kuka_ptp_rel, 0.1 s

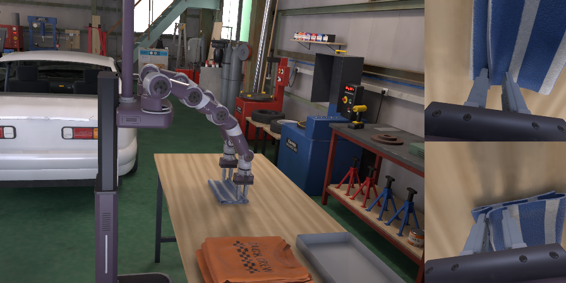R joints -10 105 4 38 0 33 -79, 517 -105 854, -1 0 -100, -100 1 1, 26. L joints -6 101 7 46 0 27 95, 506 139 854, -2 0 -100, -100 1 2, 26. Torso joints 993. Base. Camera -103 -1874 1654, 24 93 -27, 97 -22 7

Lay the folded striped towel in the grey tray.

R: PTP_REL {A1 0.10, A2 -0.63, A3 0.41, A4 0.63, A5 0.00, A6 -0.41, A7 -0.11}
